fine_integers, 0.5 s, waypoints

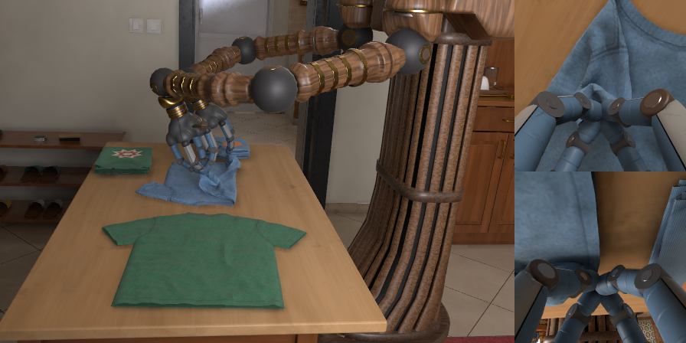R 541 -130 48, -48 0 -88, -68 -64 37, 4, tips 0 -14 174, 7 -2 171, 0 10 173, -10 0 173. L 626 127 72, -41 0 -91, 17 98 -8, 2, tips 0 12 174, 9 1 172, 0 -9 173, -10 1 172. Base. Camera 661 1616 584, -13 -94 -33, -99 11 5
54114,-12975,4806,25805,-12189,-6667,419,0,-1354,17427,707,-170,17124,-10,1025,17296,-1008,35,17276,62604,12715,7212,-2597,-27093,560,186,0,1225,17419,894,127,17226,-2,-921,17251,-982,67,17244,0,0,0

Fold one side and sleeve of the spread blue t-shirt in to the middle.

55108,-13090,4806,25181,-11881,-7875,0,0,-31,16581,-980,37,15927,-13,-951,15953,779,1,15971,62604,12715,5612,-2554,-26748,548,0,0,-74,16583,-946,15,15945,-5,1069,15857,894,38,15937,-3,-25,-3
